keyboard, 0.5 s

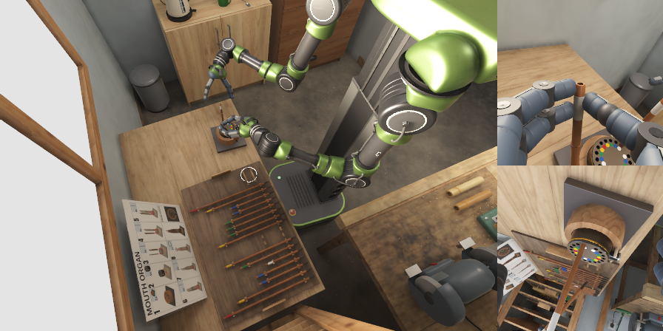R -155 975 873, 1 73 -68, 82 38 43, 126, tips 0 -75 146, 12 74 147, -12 74 147. L -109 883 629, -90 32 29, 25 -15 96, 4, tips 0 10 145, 12 -11 146, -12 -11 147. Base. Camera 1911, 0 90 45, 100 0 0

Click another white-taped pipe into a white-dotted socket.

L> d2 f3 w93 k1 e4 j14 x4
